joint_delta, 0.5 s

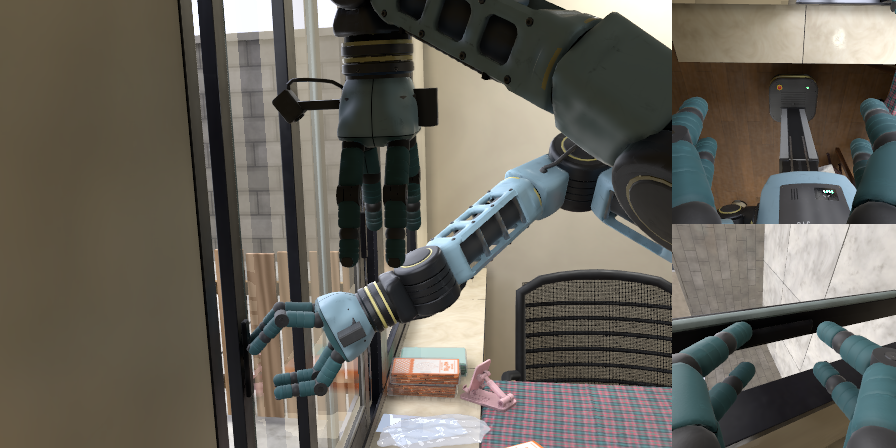R joints -55 142 48 104 -146 30 93, 661 -126 1214, 87 28 -41, -39 -13 -91, 49, tips 19 -32 131, 19 33 131, -19 33 131, -19 -33 131. L joints 141 3 -118 40 -39 115 -55, 482 83 1429, 0 0 -100, 0 -100 0, 112, tips 19 66 131, 19 -66 131, -19 -66 131, -19 66 131. Torso joints 807. Camera 386 713 1574, 21 -96 -21, -98 -20 -5

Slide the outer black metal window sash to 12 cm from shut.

R509506506516511502494504t497496501i500501500m500501500r500499500 L505503502509502498505500
